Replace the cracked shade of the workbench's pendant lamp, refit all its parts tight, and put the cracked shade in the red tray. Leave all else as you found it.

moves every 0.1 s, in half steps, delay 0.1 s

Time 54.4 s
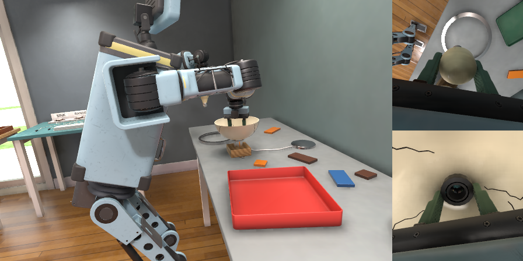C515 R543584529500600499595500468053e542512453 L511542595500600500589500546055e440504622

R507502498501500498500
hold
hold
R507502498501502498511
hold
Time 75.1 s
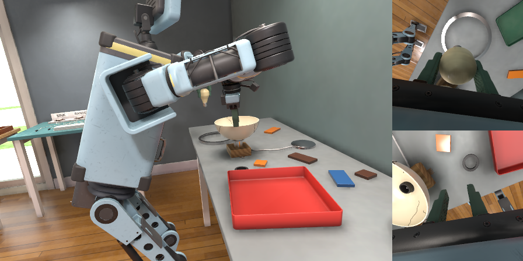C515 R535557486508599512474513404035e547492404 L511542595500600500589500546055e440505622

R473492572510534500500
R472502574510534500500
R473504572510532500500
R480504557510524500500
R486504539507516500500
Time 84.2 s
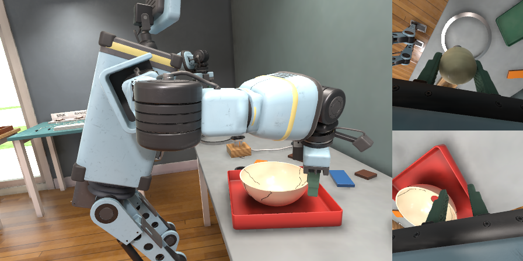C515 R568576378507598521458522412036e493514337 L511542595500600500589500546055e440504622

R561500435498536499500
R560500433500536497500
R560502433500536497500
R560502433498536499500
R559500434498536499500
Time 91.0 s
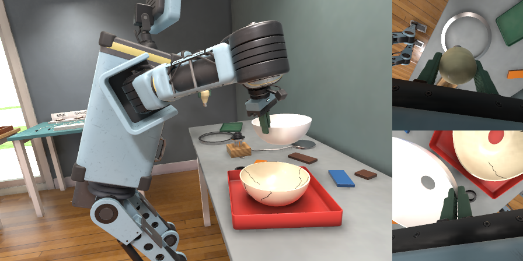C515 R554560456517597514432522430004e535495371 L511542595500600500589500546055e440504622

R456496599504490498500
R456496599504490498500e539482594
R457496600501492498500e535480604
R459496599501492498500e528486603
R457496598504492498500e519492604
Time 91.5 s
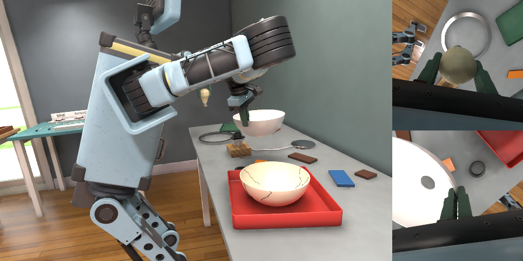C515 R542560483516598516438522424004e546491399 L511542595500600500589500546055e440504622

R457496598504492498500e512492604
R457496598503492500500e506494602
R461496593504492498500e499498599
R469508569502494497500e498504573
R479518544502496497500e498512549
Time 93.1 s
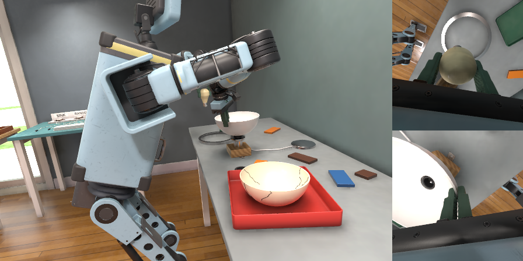C515 R529568509514597519444523420004e548495429 L511542595500600500589500546055e440504622

R499516502
R500514500
R500514500
R500508500
hold
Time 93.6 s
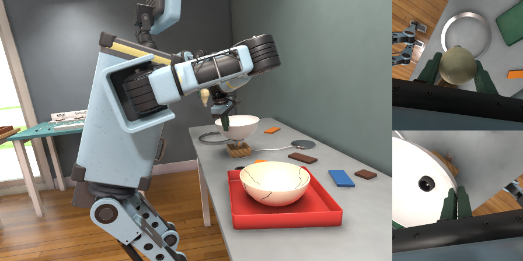C515 R529572510514597519444523421004e548497429 L511542595500600500589500546055e440504622

hold
hold
R500502500499500502518
hold
hold
hold
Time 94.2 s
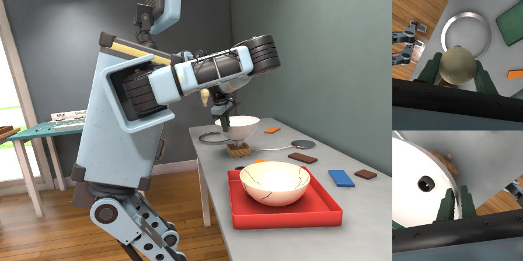C515 R529573509513597519444523420022e548497429 L511542595500600500589500546055e440504622

R500488497500498500500
R495466494
R495446484497494500540
R497434470496488499540
R506446452493480500540
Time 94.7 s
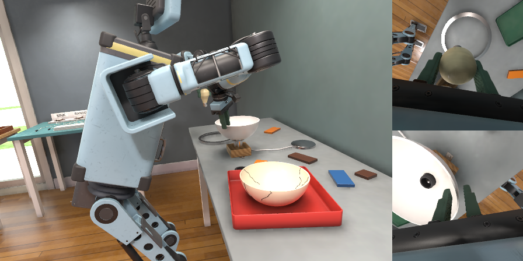C515 R528564507512598518447522418034e548492425 L511542595500600500589500546055e440504622

R518472429489472502535e499484427
R528494416489468502500e498496419
R532506414489466502500e497506418
R529520422488464503500e497516428
R523534435488464503500
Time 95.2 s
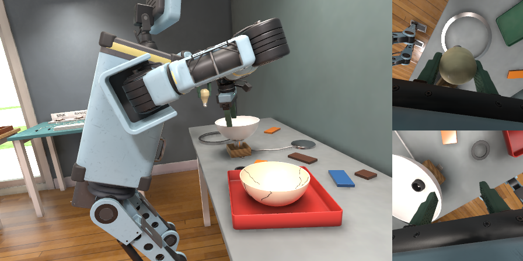C515 R534560487507599512472513405076e547491404 L511542595500600500589500546055e440504622

R517554450489466502500
R512574464489468502500
R507586478490470503500
R503596490490472503500e511548518
R500588497493476502500e509542524
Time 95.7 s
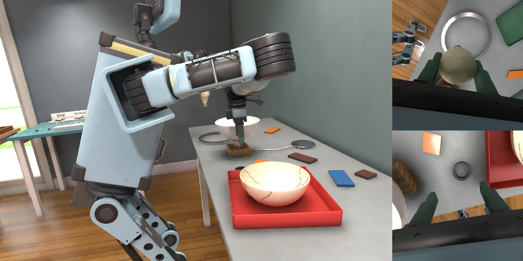C515 R538578476502600504502504400076e549503401 L511542595500600500589500546055e440504622

R499564502494482501500
R500538500497490500500
R498516499
R500502500
hold
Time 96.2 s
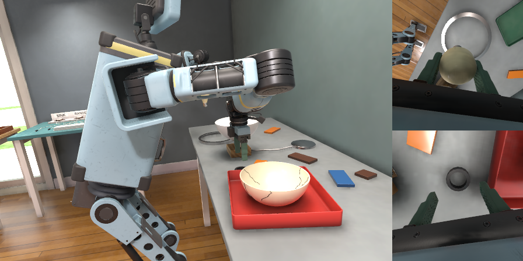C515 R538590476500600500514500401076e550508404 L511542595500600500589500546055e440504622

hold
R500514500500500500494
R498532499
R498542499
R498546499
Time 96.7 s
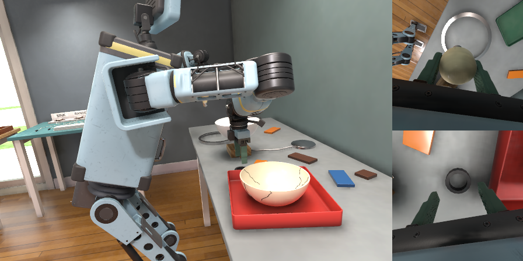C515 R537595476500600500514500401070e550510405 L511542595500600500589500546055e440504622

R498544499
R500538500
R500534500
R498528499
R500516500
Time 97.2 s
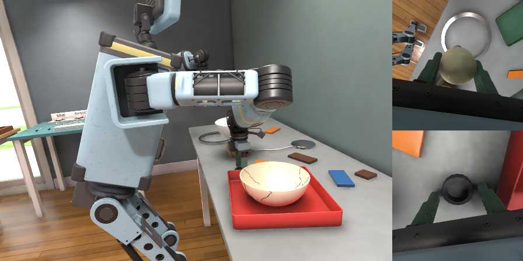C515 R537606476500600500514500401070e550518406 L511542595500600500589500546055e440504622

hold
R500500500
hold
R500500500500500500479
hold
hold
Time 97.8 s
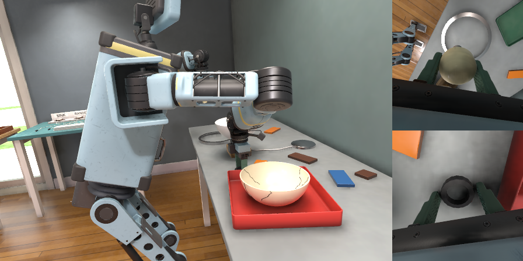C515 R537607476500600501514501401059e550519407 L511542595500600500589500546055e440504622

hold
R500496500
R500480500500500500494e501480498
R501458498
R501436498500494500500
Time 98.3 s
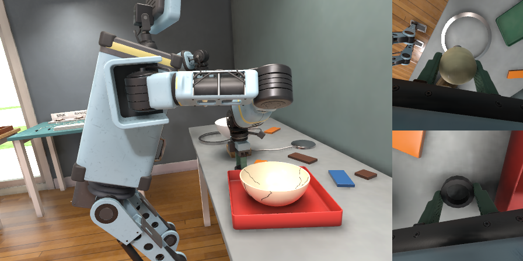C515 R537604476500600501514501401054e550517407 L511542595500600500589500546055e440504622

R498420499500486500500
R498406499500480500500
R500400500499478502500
R500400503499478502500e492440491
R500402507500478500500e490442493
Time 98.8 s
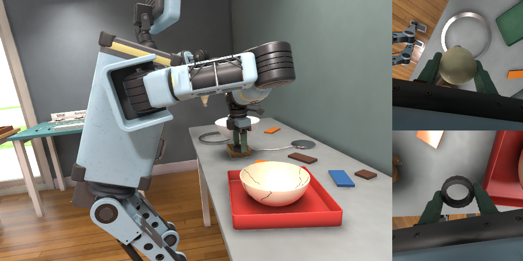C515 R537577476500600501531501405054e548500402 L511542595500600500589500546055e440504622

R500412517500476500500e492452504
R503426530500476500500
R505442546498474499500
R507456560498472499500
R509472574500470500500
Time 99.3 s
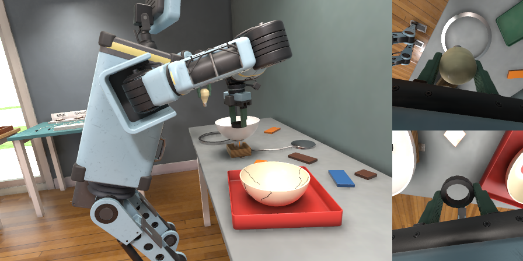C515 R538558486500600500553500415054e548491409 L511542595500600500589500546055e440504622

R511484588500470500500
R513494597500470500500e498502593
R512498601500470500500
R512500601501468498500
R511504598501468498500
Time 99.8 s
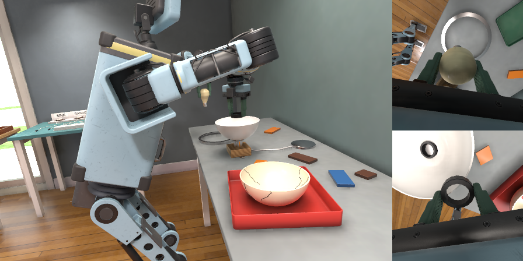C515 R541556512500600500575500434054e546493435 L511542595500600500589500546055e440504622

R511514586501468498500
R509528569501468498500
R508544546501468498500
R505556526501470498500
R502566511501470498500
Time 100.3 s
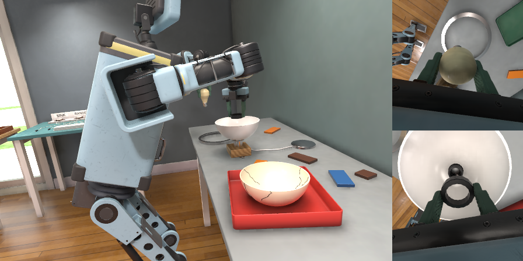C515 R543565529500600500592500460054e543501451 L511542595500600500589500546055e440504622

R502568501500472500500
R500556500500476500500
R500538500500484500500
R500520500500492500500
hold
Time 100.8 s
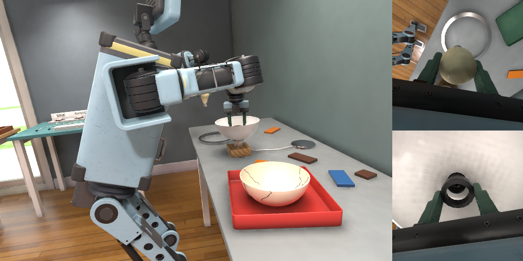C515 R543578529500600500597500478054e543509452 L511542595500600500589500546055e440504622

hold
R499506502
R496512505
R498518503
R502520501
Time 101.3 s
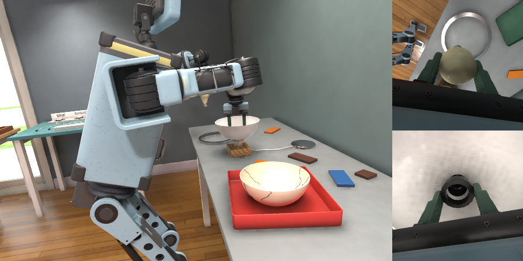C515 R543580530500600500597500478054e542511453 L511542595500600500589500546055e440504622

R502520501
R500518500
R498512499
hold
hold
R500506500500544500500e499494502
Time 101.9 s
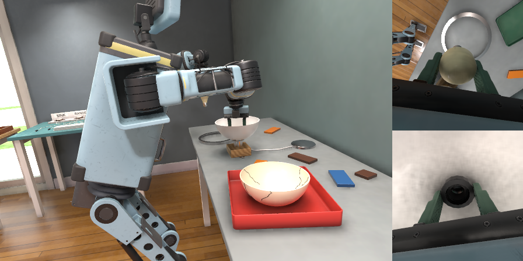C515 R543583530500600501597500478054e542512453 L511542595500600500589500546055e440504622

R500506500500590500500
R500506500500606500500
R500506500500608500500
R500506500502608501500
R500506500502608501500e499492502
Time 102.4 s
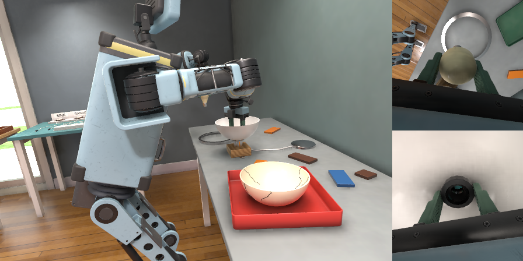C515 R543583530500600500550500413054e542511454 L511542595500600500589500546055e440504622

R500506500502608501500
R500506500502608501500
R500506500502608501500
R500504500502608501500
R500504500502610501500
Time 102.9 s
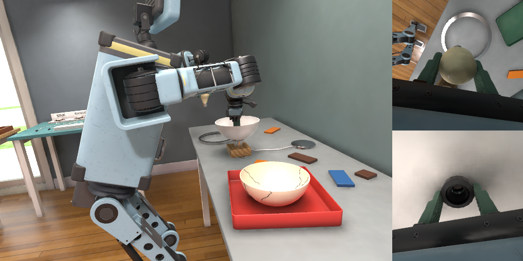C515 R543584530501600500453500412054e541509455 L511542595500600500589500546055e440503622

R500504500503610502500e500488500
R500504500502608501500
R500504500502608501500
R500504500502608501500
R500504500500608500500
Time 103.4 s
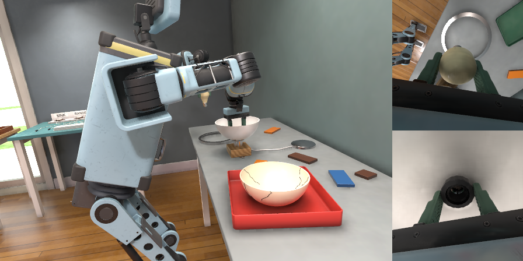C515 R543584530500600500400500493054e541506455 L511542595500600500589500546055e440504622

R500504500500610500500
R500504500502610501500
R499502502502608501500e496484505
R499502502502608501500
R499502502502608501500
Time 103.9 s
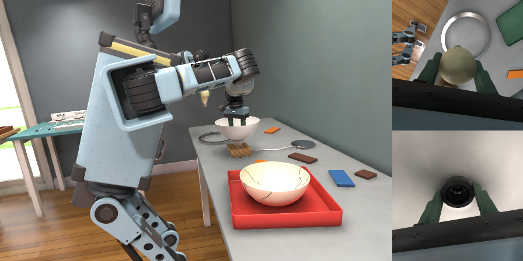C515 R543584530501600500434500575054e540503456 L511542595500600500589500546055e440504622

R499502502502606501500
R499502502502606501500
R499502502503606502500
R499502502503606502500e494482505
R499502502503608502500
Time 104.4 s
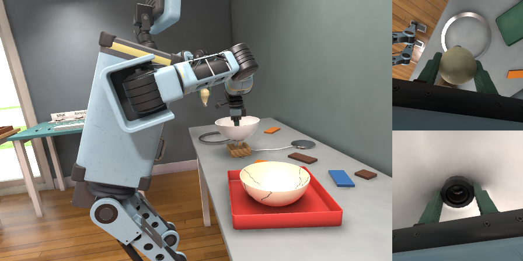C515 R543584529500600499538500593054e538499458 L511542595500600500589500546055e440504622

R498502503504608501500
R498500503503600500500
R498500503503562500500
R498500503503522500500
hold
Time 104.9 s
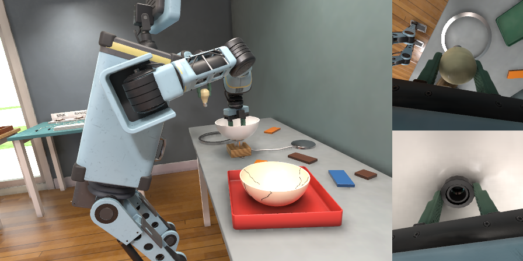C515 R543584529500600499592500539054e537496460 L511542595500600500589500546055e440504622

hold
R498500503503498500510
hold
hold
R500500500
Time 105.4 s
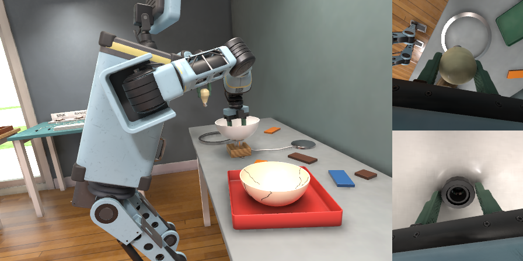C515 R543584530500600500592500538064e537496460 L511542595500600500589500546055e440504622

R501500498500492500500
R501500498500454500500
R501500498501416498500
R500500500500398497500
R501500498498394499500
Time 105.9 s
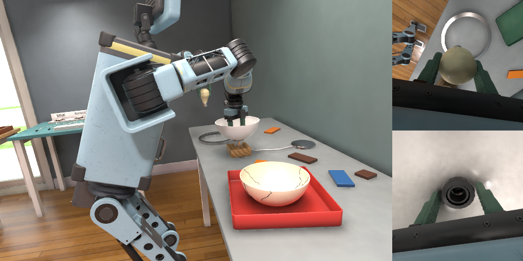C515 R543584530500600501568499573064e538498458 L511542595500600500589500546055e440504622

R502500501498394499500
R500500500500394500500
R500500500500394500500
R501500498501394498500
R501500498501394498500
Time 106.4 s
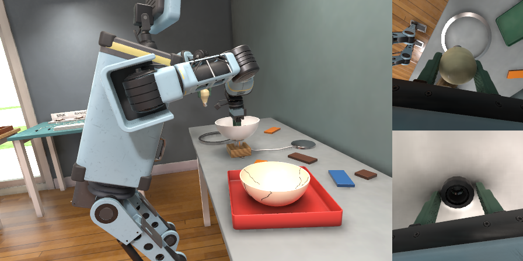C515 R543584530500600500475500597064e540503456 L511542595500600500589500546055e440504622

R501500498498394499500e502508497
R500500500498394499500
R499498502501394498500
R500500500501394498500
R501500498498394499500
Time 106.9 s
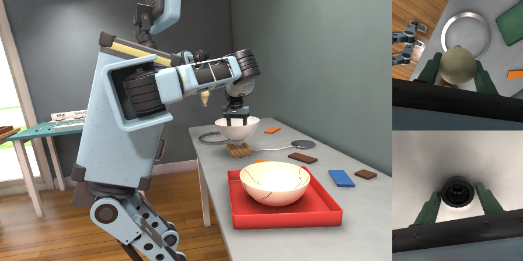C515 R543584530500600501408500540064e541505455 L511542595500600500589500546055e440504622

R500500500498394499500
R500500500500394500500
R500500500500394500500
R501500498500394500500e501504498
R500500500498394499500
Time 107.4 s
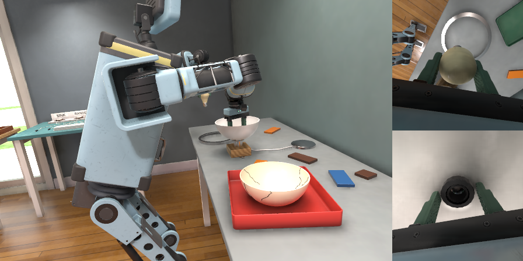C515 R543584530500600501417500445064e542508454 L511542595500600500589500546055e440504622

R500500500500394497500
R500500500500392500500
R501500498500394500500
R500500500500394500500
R500500500498394499500
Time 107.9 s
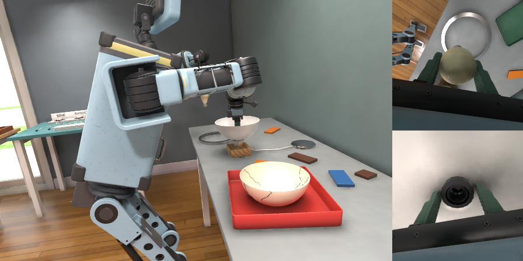C515 R543584529500600501512501401064e542511453 L511542595500600500589500546055e440504622

R502500501500394497500
R500500500500394500500
R500500500500394500500
R500500500500402500500e500498500
R500500500498438499500
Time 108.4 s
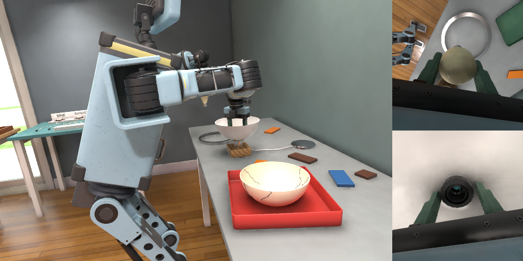C515 R543584530500600501590500456064e542512453 L511542595500600500589500546055e440504622

hold
R500500500
R500500500500500500485
hold
R500500500
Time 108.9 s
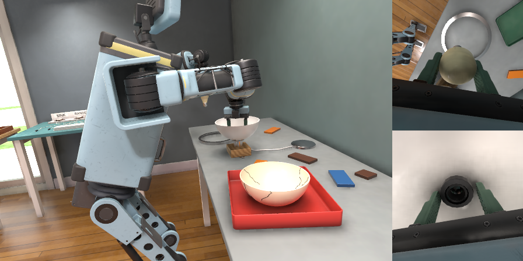C515 R543584530500600500596500473054e542512454 L511542595500600500589500546055e440504622

hold
R503500500500508500500
R503500500500546500495
R503500500500586500500
R503500500500606500500
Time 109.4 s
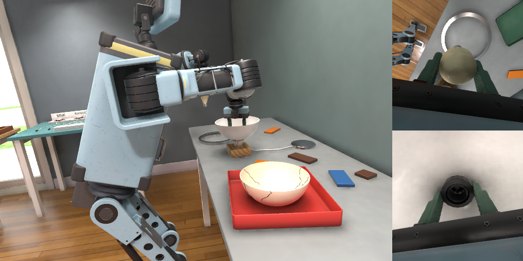C515 R543584530500600500592500460054e542512454 L511542595500600500589500546055e440504622

R503500500502610501500
R503500500502610501500
R503500500502610501500
R503500500502610501500e500488500
R503500500503608500500
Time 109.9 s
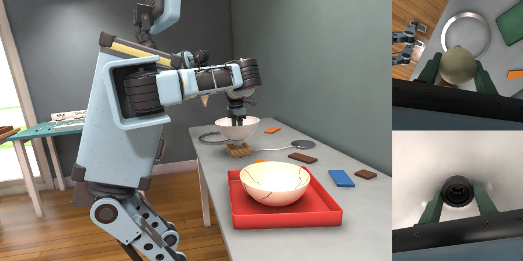C515 R543584530500600500506500400054e542510454 L511542595500600500589500546055e440504622

R503500500501610498500
R503500500501610498500
R503500500503608500500
R503500500503608500500
R503500500500608500500e496486505
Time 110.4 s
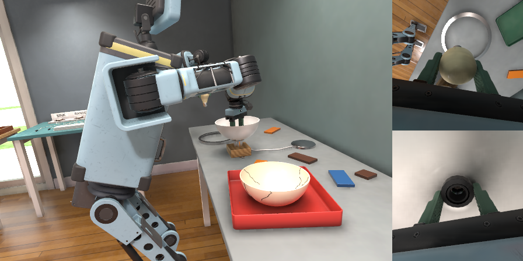C515 R543584530500600500418500443054e542508454 L511542595500600500589500546055e440504622

R503500500500608500500
R503500500500610500500
R501500498500610500500
R501500498500608500500
R501500498502608501500
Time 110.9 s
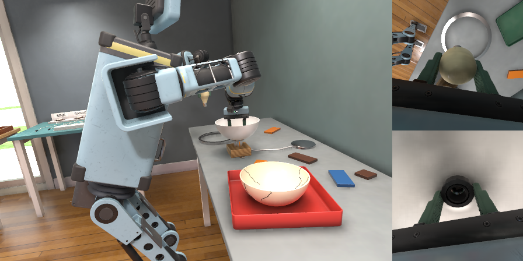C515 R543584530500600500405500530054e541506455 L511542595500600500589500546055e440504622

R501500498502608501500e496484505
R501500498502608501500
R500500500502608501500
R500500500503608502500
R500500500503608502500
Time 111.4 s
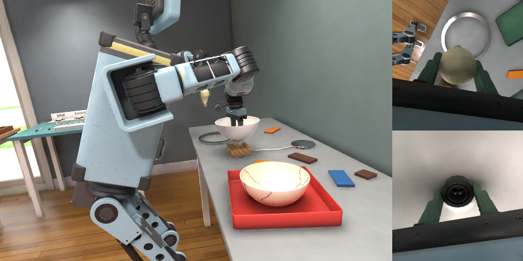C515 R543585529501600500485500599054e540502457 L511542595500600500589500546055e440504622

R500500500502608501500
R500500500502608501500e492478507
R500500500502608501500
R500500500500606500500
R500500500500600500500
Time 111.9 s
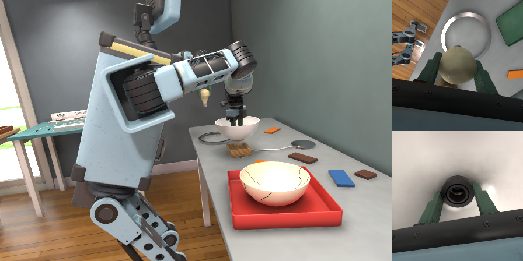C515 R543585529500600500576500564054e538497459 L511542595500600500589500546055e440504622

R500500500502564501500
hold
hold
R500500500500500500500
hold
R500500500500500500511
